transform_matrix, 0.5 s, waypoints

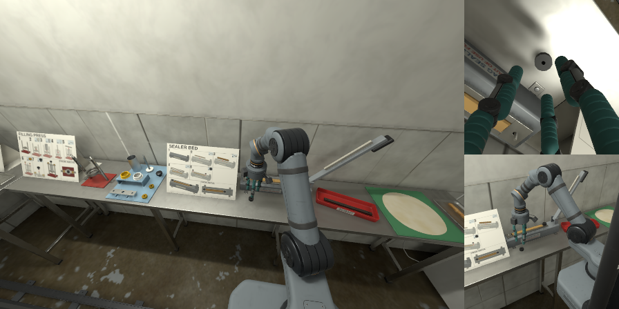R 576 137 85, 0 1 -100, -100 5 0, 48. Camera 25 181 775, 77 10 -63, 13 -99 0
matrix: -0.047 -0.999 0.000 0.576 -0.999 0.047 0.006 0.137 -0.006 0.000 -1.000 0.085; gripper: 0.048

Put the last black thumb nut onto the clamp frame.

matrix: 0.048 -0.999 -0.002 0.574 -0.999 -0.048 0.003 0.141 -0.003 0.002 -1.000 0.055
